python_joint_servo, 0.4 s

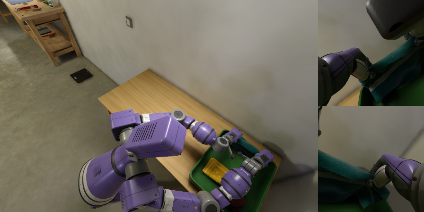R joints 110 28 -51 58 41 -38 19, 840 -204 919, 56 8 -83, 82 11 56, 10, tips 13 33 124, 20 58 126, 4 59 127, -13 51 122. L joints 126 -3 -86 59 16 -81 84, 759 -51 919, 53 17 -83, -79 -25 -56, 5, tips 16 -38 123, 20 -58 126, 4 -57 125, -12 -51 122. Torso joints 249. Base. Camera 118 -285 1778, 21 58 -79, 95 -31 3
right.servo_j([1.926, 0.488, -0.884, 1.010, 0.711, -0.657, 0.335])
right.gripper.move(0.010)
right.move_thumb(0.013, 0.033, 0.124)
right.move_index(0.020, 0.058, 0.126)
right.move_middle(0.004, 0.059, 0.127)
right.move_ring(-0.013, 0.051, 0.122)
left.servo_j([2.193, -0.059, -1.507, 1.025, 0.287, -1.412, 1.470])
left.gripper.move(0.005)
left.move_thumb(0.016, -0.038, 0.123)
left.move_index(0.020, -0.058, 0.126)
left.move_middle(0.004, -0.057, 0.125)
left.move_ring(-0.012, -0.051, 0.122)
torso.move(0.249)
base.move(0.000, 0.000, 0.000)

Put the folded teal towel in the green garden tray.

right.servo_j([1.753, 0.650, -0.880, 1.266, 0.667, -0.700, 0.447])
right.gripper.move(0.000)
right.move_thumb(0.018, 0.058, 0.114)
right.move_index(0.020, 0.039, 0.119)
right.move_middle(0.005, 0.048, 0.122)
right.move_ring(-0.012, 0.046, 0.120)
left.servo_j([2.102, -0.064, -1.555, 1.168, 0.288, -1.531, 1.577])
left.gripper.move(0.000)
left.move_thumb(0.018, -0.061, 0.113)
left.move_index(0.020, -0.042, 0.119)
left.move_middle(0.004, -0.050, 0.122)
